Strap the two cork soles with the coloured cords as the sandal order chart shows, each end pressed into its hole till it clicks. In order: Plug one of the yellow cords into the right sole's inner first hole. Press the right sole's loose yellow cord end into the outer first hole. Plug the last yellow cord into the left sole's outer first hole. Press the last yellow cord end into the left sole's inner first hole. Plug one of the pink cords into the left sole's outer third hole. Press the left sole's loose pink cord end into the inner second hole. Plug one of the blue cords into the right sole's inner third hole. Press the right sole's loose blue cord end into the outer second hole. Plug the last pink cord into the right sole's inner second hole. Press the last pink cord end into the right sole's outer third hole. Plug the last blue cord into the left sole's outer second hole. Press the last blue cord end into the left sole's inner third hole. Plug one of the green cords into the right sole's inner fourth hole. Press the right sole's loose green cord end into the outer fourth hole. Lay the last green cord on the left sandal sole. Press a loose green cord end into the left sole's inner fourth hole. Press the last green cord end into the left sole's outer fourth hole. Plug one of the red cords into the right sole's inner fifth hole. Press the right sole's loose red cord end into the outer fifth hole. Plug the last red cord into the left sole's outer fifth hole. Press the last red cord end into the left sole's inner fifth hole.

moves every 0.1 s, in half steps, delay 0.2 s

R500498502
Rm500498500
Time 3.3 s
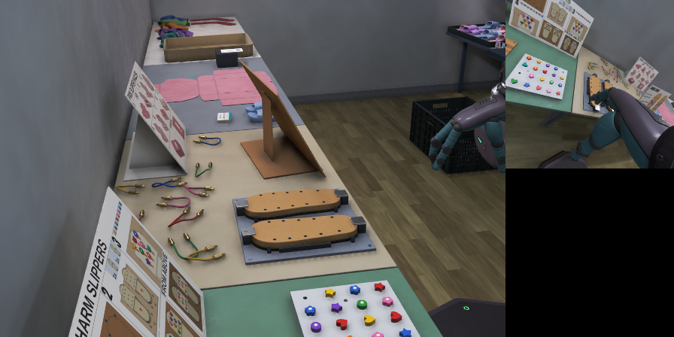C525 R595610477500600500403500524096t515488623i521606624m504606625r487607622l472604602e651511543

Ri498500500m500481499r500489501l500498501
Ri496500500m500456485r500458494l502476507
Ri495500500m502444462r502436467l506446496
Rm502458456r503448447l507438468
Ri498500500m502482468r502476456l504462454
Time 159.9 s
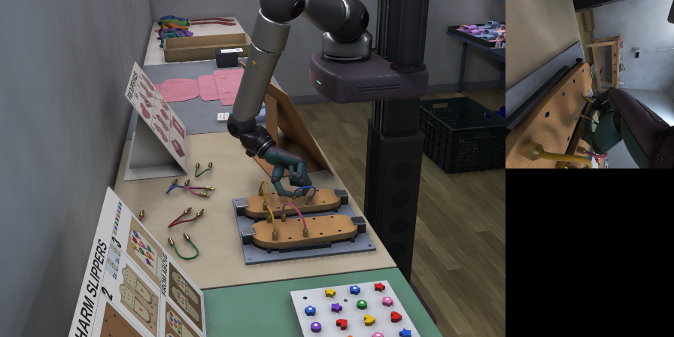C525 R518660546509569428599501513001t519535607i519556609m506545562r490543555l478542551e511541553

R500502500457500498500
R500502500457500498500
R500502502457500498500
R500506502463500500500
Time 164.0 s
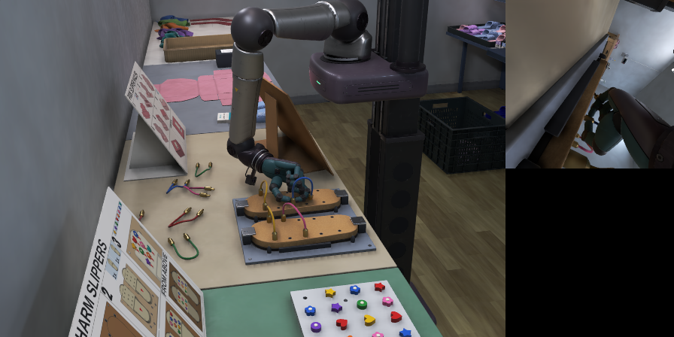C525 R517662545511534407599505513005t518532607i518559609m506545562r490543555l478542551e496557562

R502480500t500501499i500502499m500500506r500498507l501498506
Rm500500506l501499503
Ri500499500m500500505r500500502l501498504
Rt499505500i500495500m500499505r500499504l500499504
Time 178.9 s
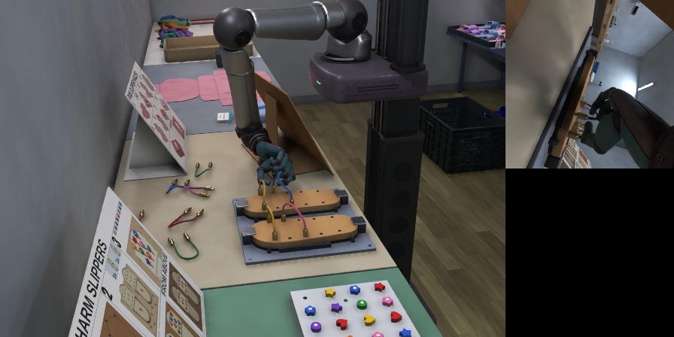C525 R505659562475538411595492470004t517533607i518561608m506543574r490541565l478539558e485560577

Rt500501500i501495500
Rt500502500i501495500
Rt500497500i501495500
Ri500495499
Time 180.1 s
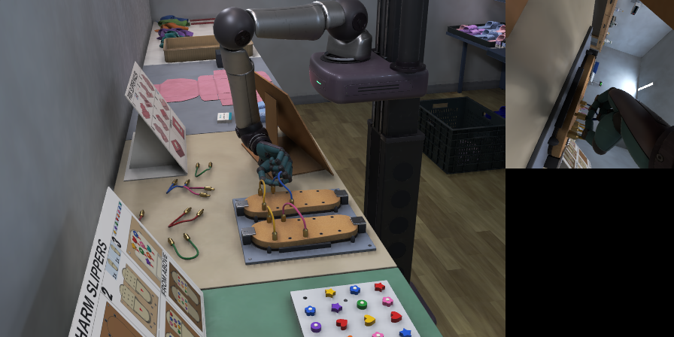C525 R505659562475538411595492470000t518537605i519550607m506543571r490540563l479540556e485560577

R503508505t502517490i504484488m500500497r500500497l500500498
R503508505t502519488i504482486m500500497r500500497l500500498
R501510504m500500497l500501498
R502510502m500500497r500501497l500501498
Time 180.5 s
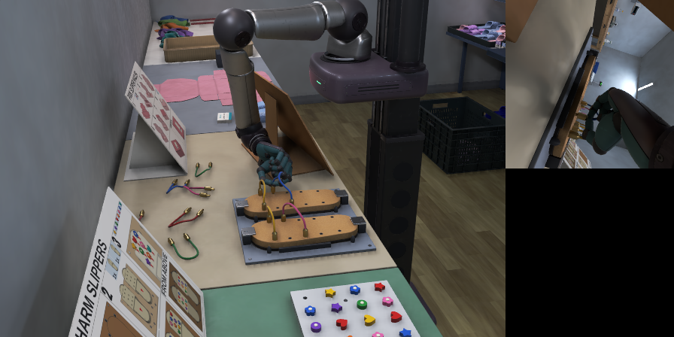C525 R505660562475537411595492470000t518537605i519550607m507544567r490540560l479540554e484560578

R502512502m500500497l500501498
R503512503m500501498
R502512502r500501499l500501499
Rm500501499
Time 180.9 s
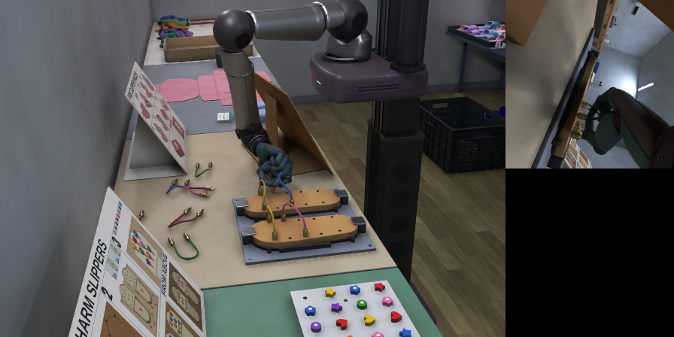C525 R505661562475538411595492470000t518537605i519550607m507544564r490541557l478541551e484561578

Rr499502499
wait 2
R502504502t502517490i504484488m500500501r500500501
R502500502t501510495i502493494m500500502r500498503l500499501
R501498506t500496500i499510499m500499506r500498505l500499505
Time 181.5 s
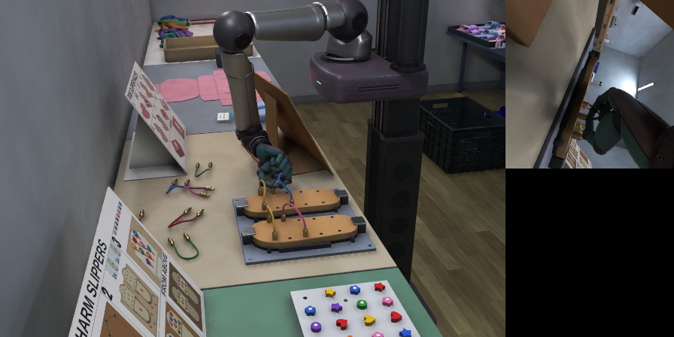C525 R504661562475538411595492470000t518537605i519550607m507545563r490543556l478542551e484562578

R504498511t500492501i498515500m500499510r500498508l501498505
R508496520t500489503i498516501r500499507
R507490530500502498500t500492502l500500502e486496527
R495470542513510489500t500497500i500503500m500500502l500500502e484454535
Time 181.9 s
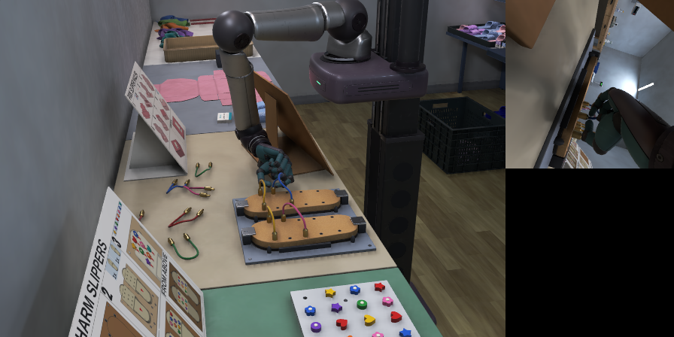C525 R505661563475538411595492470008t518531606i518564607m507544572r490540564l479540556e484562578

R475446548529518480500i500499500e495412530
R450438546542524471500l500500502
R428446535544528467500
R414460525544532467500l501500501
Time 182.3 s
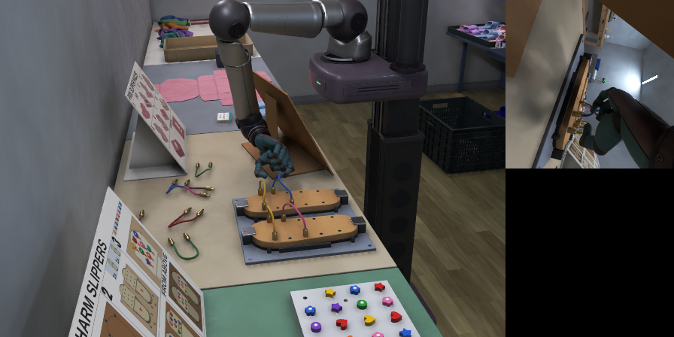C525 R502656570473548417592488463013t518528606i517567608m507544574r490540566l478540558e482556583

R408470518543534467500
R407478513542536469500
R408484510540536468500l500499501
R410490508538538468500
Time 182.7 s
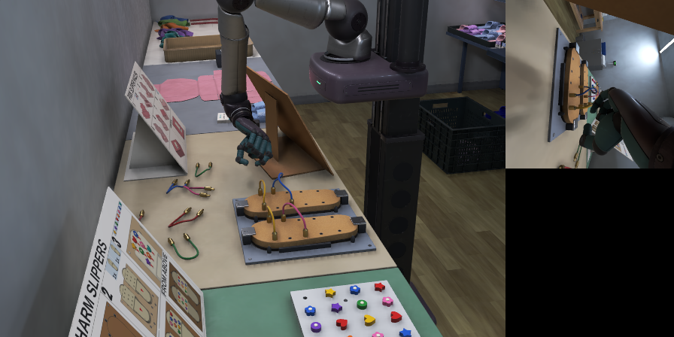C525 R486650575472575440579483441012t518528606i517566608m507544574r490540566l479540559e488536581

R412492507535540465500e521480478
R417496506533542464500e514492483
R421500504533544464500e510502484
R425504503531544464500e502510490
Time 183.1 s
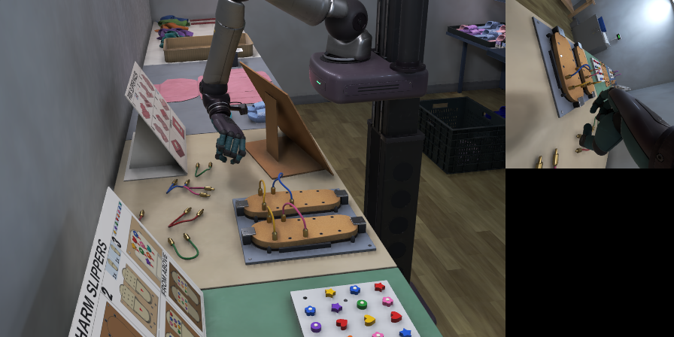C525 R473649577477589461563484424012t518528606i517566608m507544574r490540566l478539560e491532579

R429506504529544462500e498518491
R434508503525544461500
R437512504526544459500
R441518505524544458500
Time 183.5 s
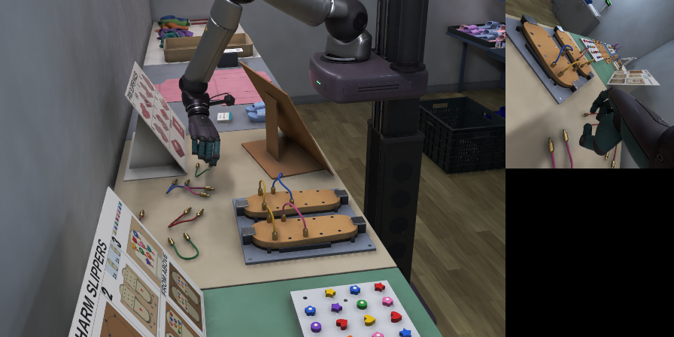C525 R460650578491598482539487409012t518528606i517566608m507544574r490540566l478539560e492533577

R448522504524544456500
R457532507523546454500
R470538507520544455500
R482532506516532467500
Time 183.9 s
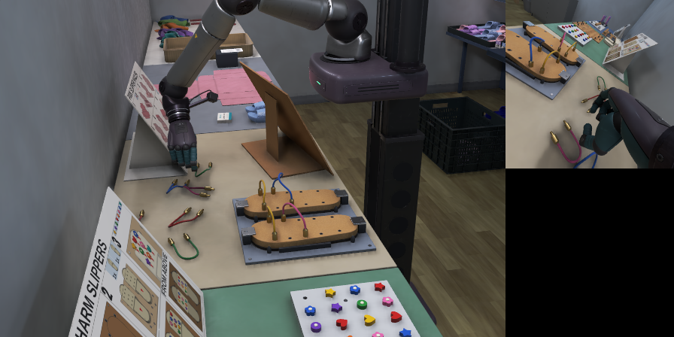C525 R451654579513599496512495401012t518528606i517566608m507544574r490540566l478539560e489539577

hold
hold
hold
hold
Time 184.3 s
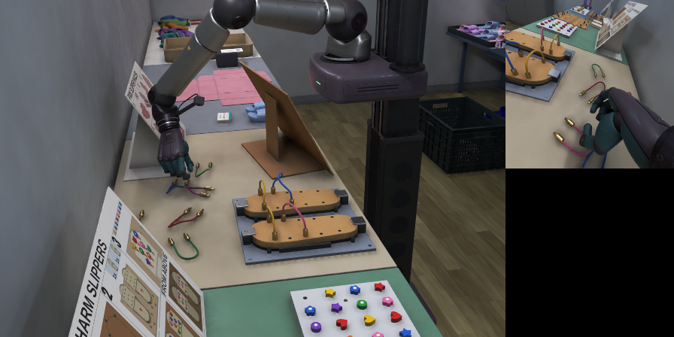C525 R449659580531595501494503400012t518528606i517566608m507544574r490540566l478539560e486548578

hold
R521526499498480500500
R538554496498462500500
R546574498500462500500
R539572501
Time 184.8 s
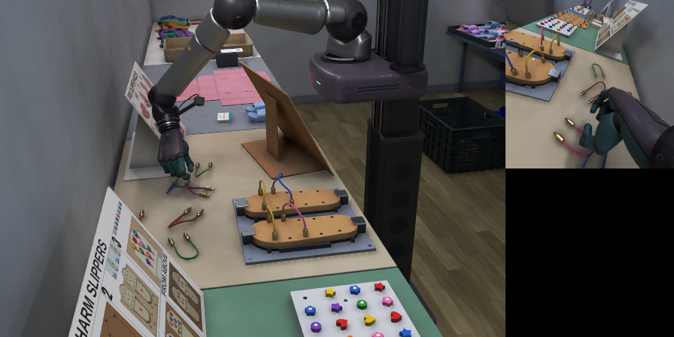C525 R449659580531595502496503400012t518528606i517566608m507544574r490540566l478539560e486548578

R528558504
R518546504
R507532504
R503522503t500505500i501495500
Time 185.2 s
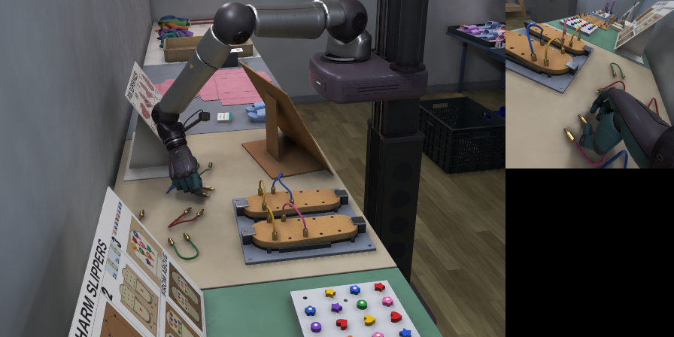C525 R456671579531595507513503401012t518528606i517566608m507544574r490540566l478539560e485557577

R502512502
Ri501495500
Ri500495500
Rt500502500
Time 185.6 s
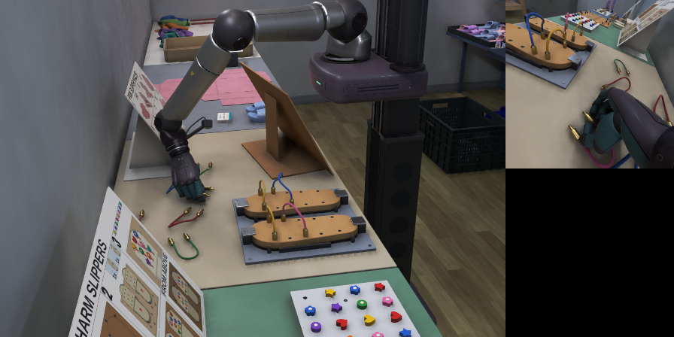C525 R456676580530595507513503401008t518530606i518563608m507544574r490540566l478539560e485561577

Rt500502500i500496501
Rt500499499i500500501
Rt500506497i501494497m500500499r500500499l501500499
R503502503t501513493i502488493m500500497r500500497l501500497
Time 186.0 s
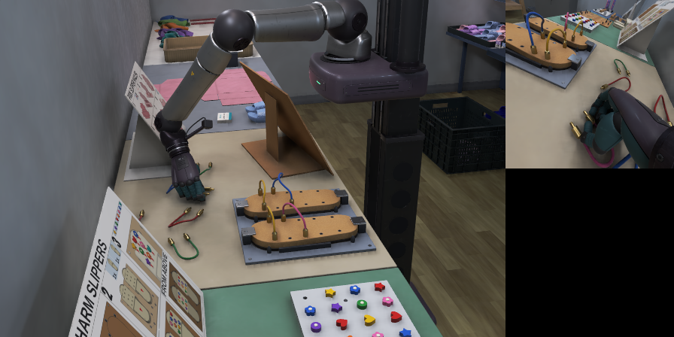C525 R456676579530595507513503401004t518532607i518558608m507543574r490540566l478539560e485561577

Rt501517492i503485491
Rt502516492i503486492m500500497r500500497l501500497
Rm500500497r500500497l501501497
Rt502514493i503488493m500500497
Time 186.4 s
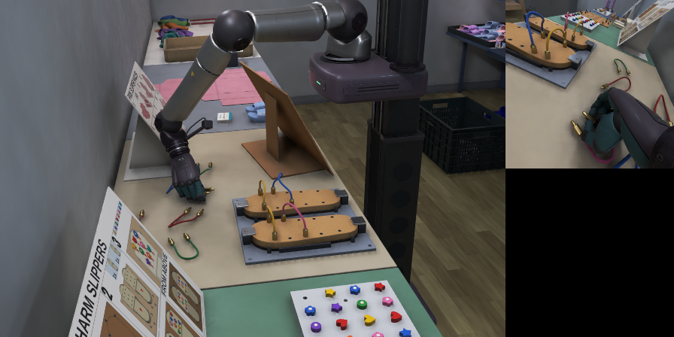C525 R456676580530595507513503401000t518535605i519556606m507544571r490540563l479539557e485561577

Rt502515492i503486492m500500497r500500497l500500498
Rt502516492i503485492m500500497r500501497l500500498
Rm500500497l500500498
Rt502516491m500500497r500501498l500501498
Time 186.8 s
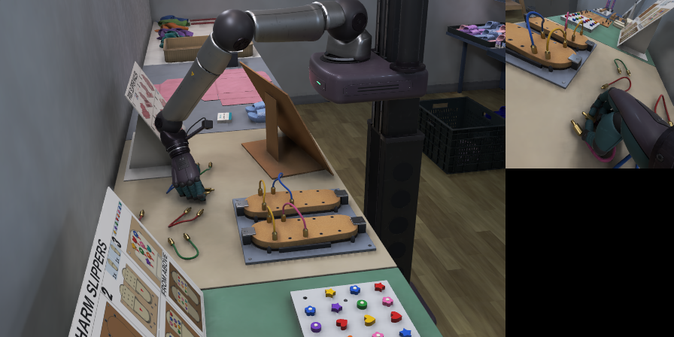C525 R457676580530595507513503401000t517535605i519556607m507544568r490540560l479539554e485561577

hold
Ri503485491m500501498r500501498l500501499
hold
hold
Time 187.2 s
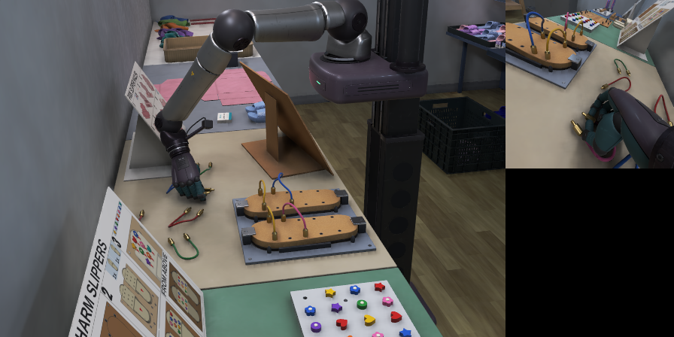C525 R457676580530595507513503401000t517535606i519556607m507544563r490541557l478541552e485561577

Rr499502499l500501499
R502500502
R502494502
R502484502
R503468503t502514492i503486492m500501499
R505454505t502510496i502490495
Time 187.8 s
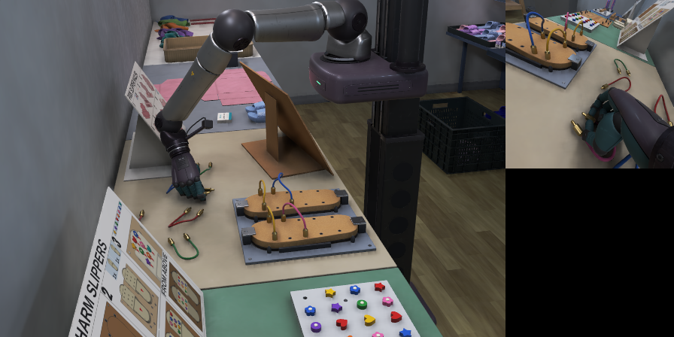C525 R457676580530595507513503401000t517535606i519556607m507545563r490543556l478542551e485561577

R506440508t502507497i502492496
R509432512
R511428513
R513426515i500492496
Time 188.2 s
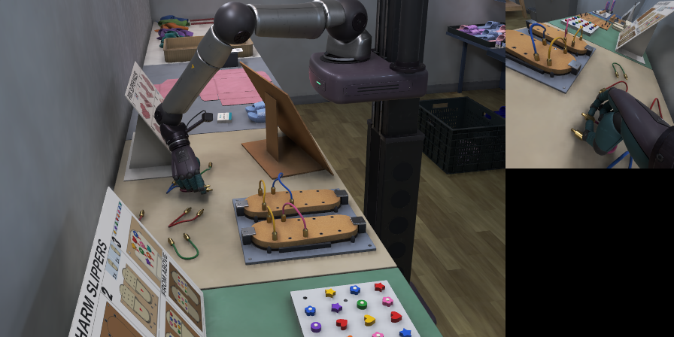C525 R457670580530595507513503401001t517535606i520556608m507546562r490543556l478542551e486555576

R513426515
R512424517
R511426515e520450494
R511424515e522452493
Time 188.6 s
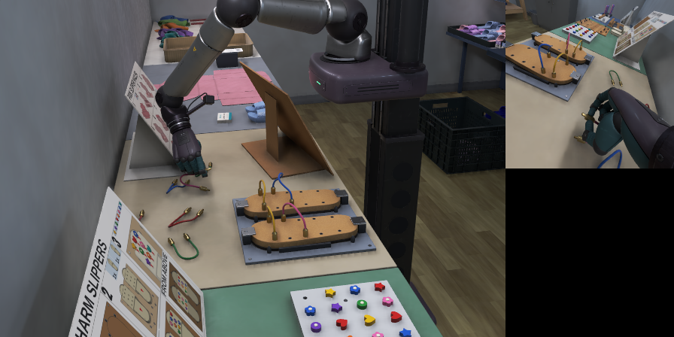C525 R459656582530595507513503401001t517535606i519556608m507546562r490543556l478542551e489543575

R510426510
R508430510
R505452505
hold
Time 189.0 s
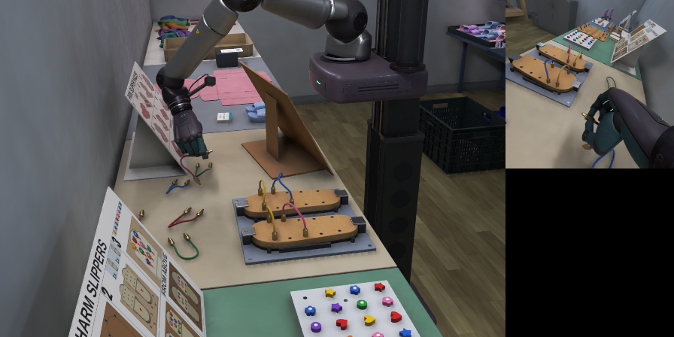C525 R460645584530595507513503401001t517535606i519556608m507546562r490543556l478542551e492536574

hold
hold
hold
hold
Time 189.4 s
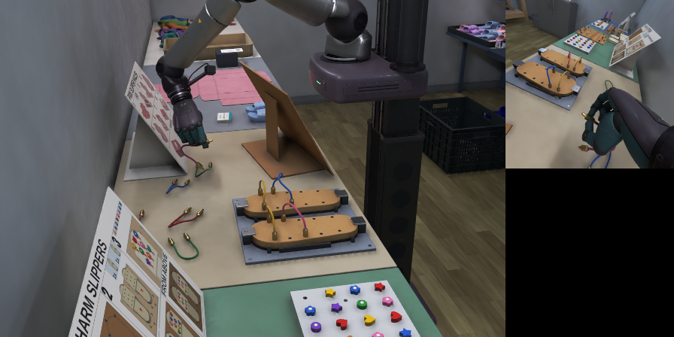C525 R461639585530595507513503401001t517535606i519556608m507546562r490543556l478542551e494532574

hold
hold
hold
hold
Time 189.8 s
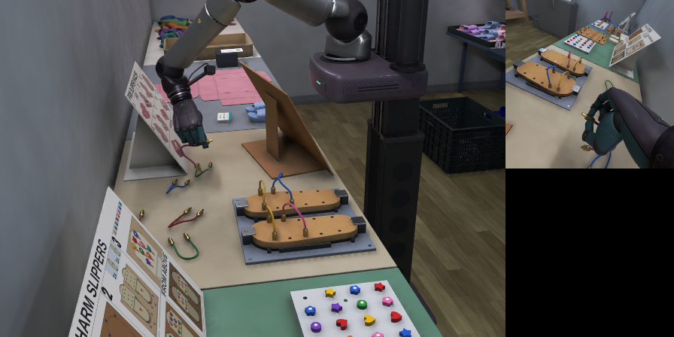C525 R461639585530595507513503401001t517535606i519556608m507546562r490543556l478542551e494532574

hold
hold
hold
hold
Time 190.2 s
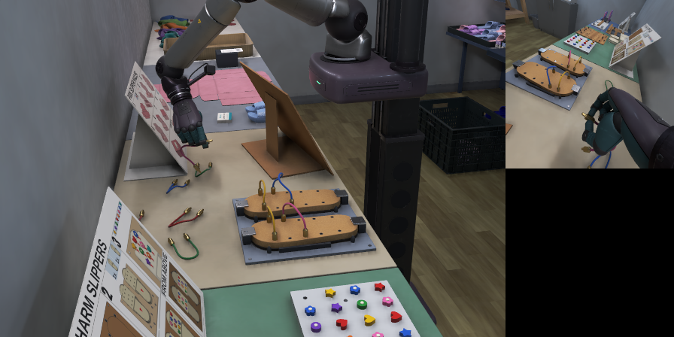C525 R461639585530595507513503401001t517535606i519556608m507546562r490543556l478542551e494532574

hold
Rt501508496
hold
hold
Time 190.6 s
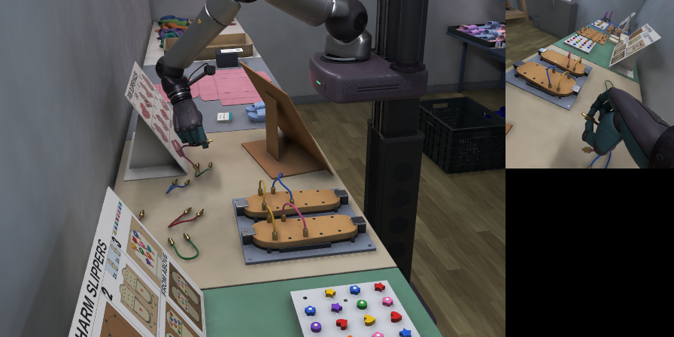C525 R461639585530595507513503401001t517535606i519556608m507546562r490543556l478542551e494532574

hold
hold
hold
hold
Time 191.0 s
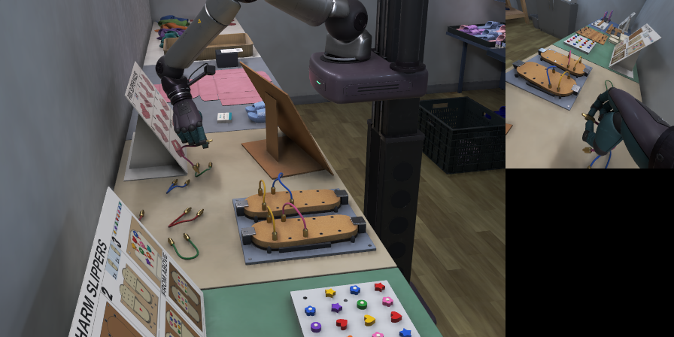C525 R461639585530595507513503401001t516535606i519556608m507546562r490543556l478542551e494532574

hold
R496460501493504521500
R492424500488506542500
R492400500488512563500
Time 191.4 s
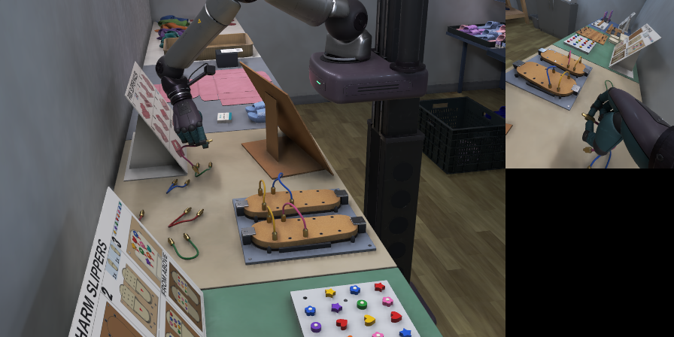C525 R461639585530595507513503401001t516535606i519556608m507546562r490543556l478542551e495531574

R494400501490516570500t501509496i502491495
R494412501494520572500
R493420503500524572500t501511495i502489494e607402508
R497430503506528571500t502512494i502488493e614416504
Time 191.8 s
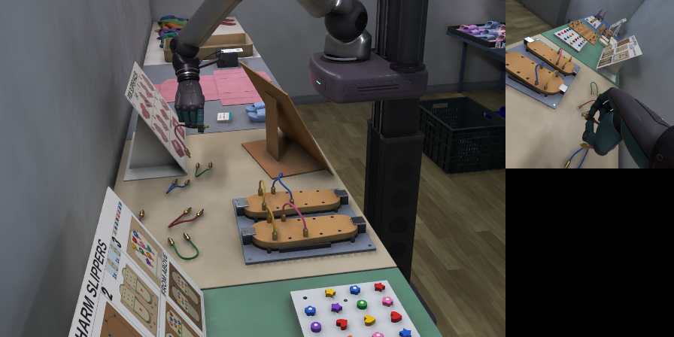C525 R458626584501600500507500400001t516535606i519556608m507546562r490543556l478542551e505515575

R499436504511534566500t502510495i501490494e617430498
R501442504517538559500t503512494i502489493e621444493
R501448506521542552500t504514493i503487492
R503452507525546543500t504515492i503486491
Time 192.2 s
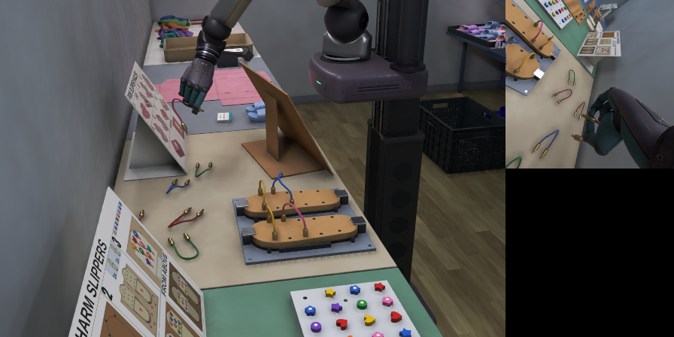C525 R455613584461592504491501400001t515535606i519555608m507546562r490543556l478542551e524500576

R503454505529550535500t504516491i500485490
R503456505530552521500
R503458503530554511500
R502462502527550498500
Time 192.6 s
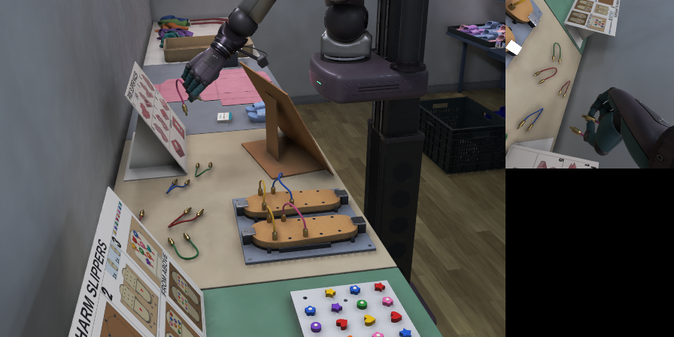C525 R454604586442576529465508407000t514535606i519555607m507546562r490543556l478542551e544494573

R500464502523546489500
R500466502519542478500
R497466503515536471500
R499464504509530461500
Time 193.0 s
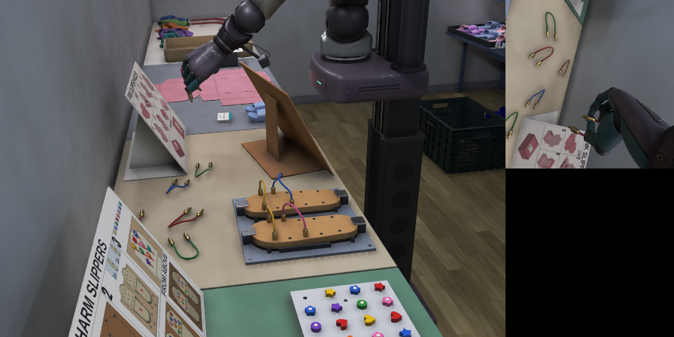C525 R455598587454569556440522423000t514536605i520555607m507546562r490543556l478542551e556492573

R501464504502522455500
R503464505492514447500
R505464503484506443500
R505464503475496441500
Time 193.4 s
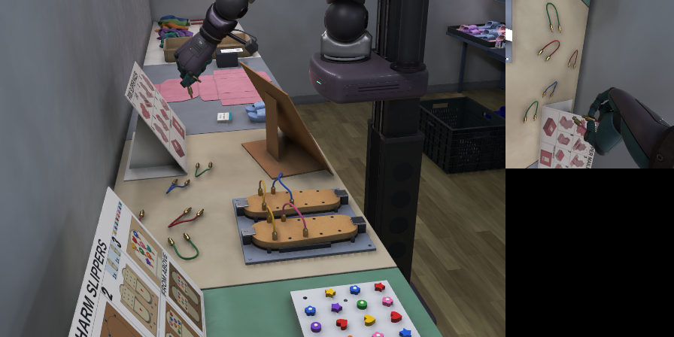C525 R456593588480571567433540438000t514536605i520555607m507546562r490543556l478542551e546484591

R505464503468488441500
R505464503462478444500
R506462501454472449500t506516491
R506460501449466453500
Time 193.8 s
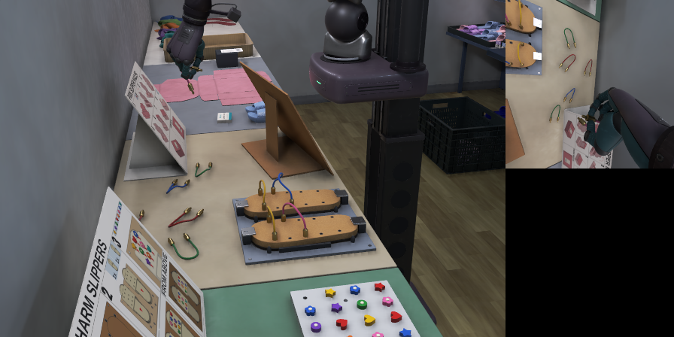C525 R458587588508582557451553431000t514536605i520555607m507546562r490543556l478542551e535483604

R506458501446462459500e450512532
R505454503444458465500
R508452502443456471500
R508444500442456476500
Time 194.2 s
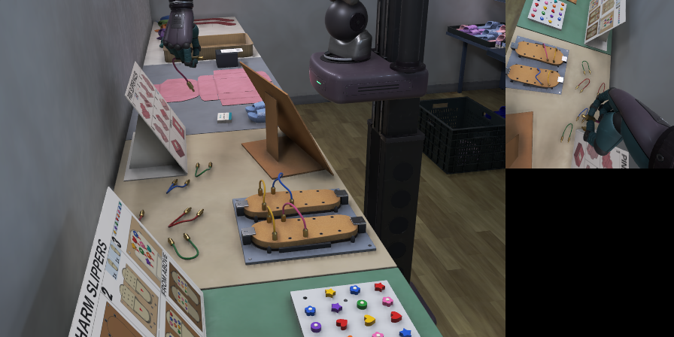C525 R459580587522591535480539410000t515536605i520555607m507546562r490543556l478542551e527485610

R508440500443458481500
R506454501460470487500
hold
hold
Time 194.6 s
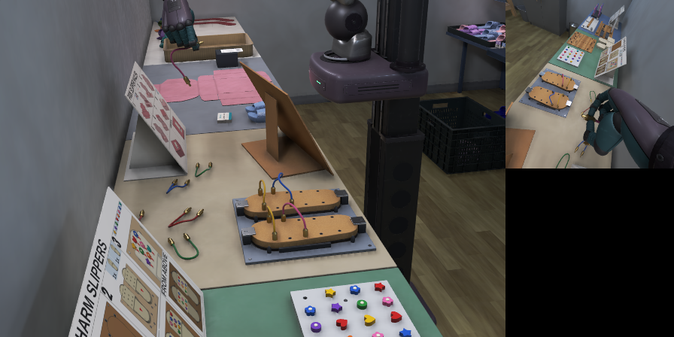C525 R460572585527595513506512401000t515536606i520555607m507546562r490543556l478542551e522486614

R504500501498500498500t505513494i502489493
Rt504508497i500493496
hold
Rt503508496
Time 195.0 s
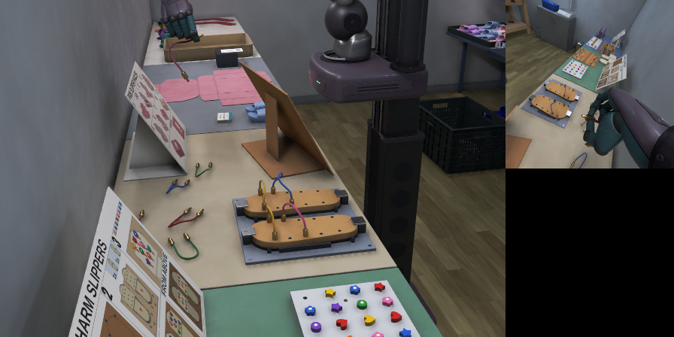C525 R461569585530595506513503401000t516535606i519555607m507546562r490543556l478542551e519487616

hold
B498501500
B490502500
B478504500
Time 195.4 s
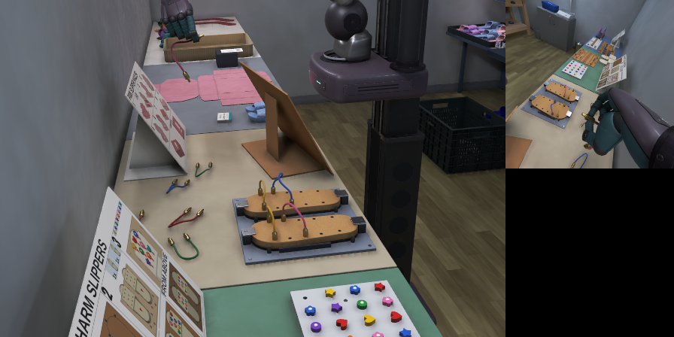C525 R461569585530595506513503401001t517535606i519556608m507546562r490543556l478542551e519487616

B464507500
B453509500
B445511500
B439512500
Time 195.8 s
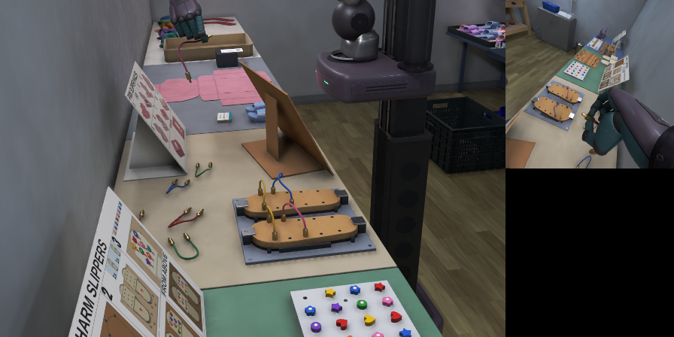C525 R471569584531595506513503401001t517535606i519556608m507546562r490543556l478542551e534487615

B437512500
B438512500
B442511501
B448510501
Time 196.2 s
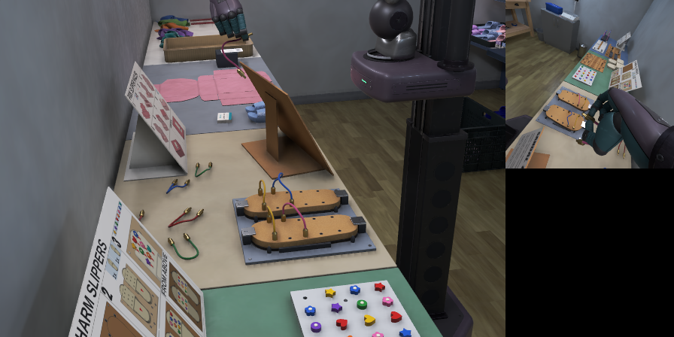C525 R494569583530595506513503401001t517535606i519556608m507546562r490543556l478542551e553487614

B457509500
B468507500
B481504500
hold
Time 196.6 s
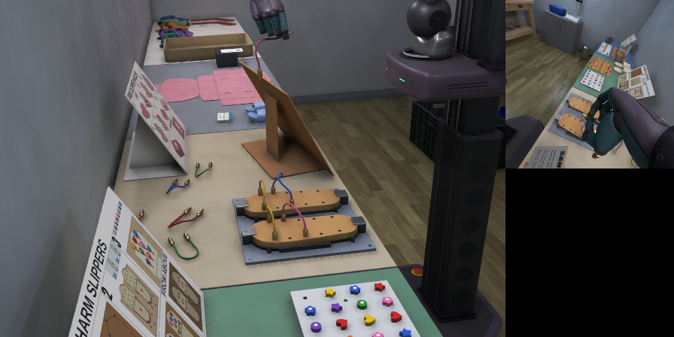C525 R519569581530595506513503401001t517535606i519556608m507546562r490543556l478542551e578487612

hold
hold
hold
hold
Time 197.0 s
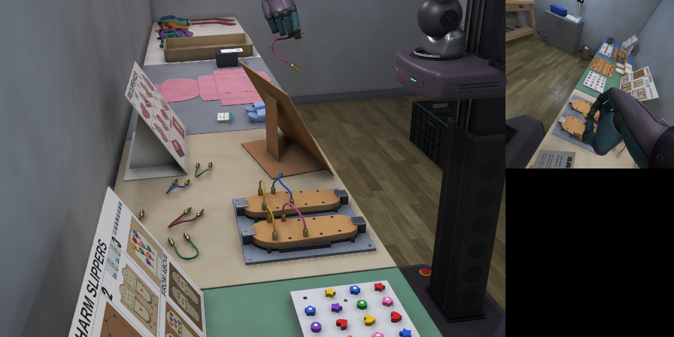C525 R522569581530595506513503401001t517535606i519556608m507546562r490543556l478542551e580487612

hold
Rt501508496
hold
hold
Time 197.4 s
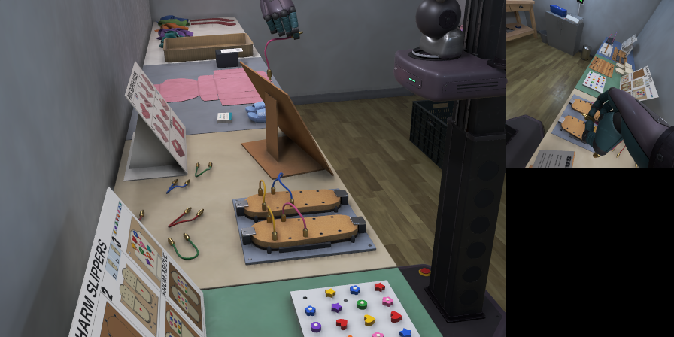C525 R522569581530595506513503401001t517535606i519556608m507546562r490543556l478542551e580487612

hold
hold
hold
hold
